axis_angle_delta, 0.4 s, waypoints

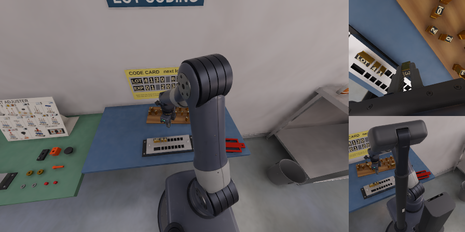R 457 134 100, 0 0 -100, 87 -50 0, 15. Base. Head -6 50. Camera 17 146 713, 63 -7 -77, -11 -99 0

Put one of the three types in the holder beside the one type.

position: -7.6 0.8 -0.8; rotation: 0.00 0.01 1.00 29.4; gripper: 0.0
base: 0.0 0.0 0.0
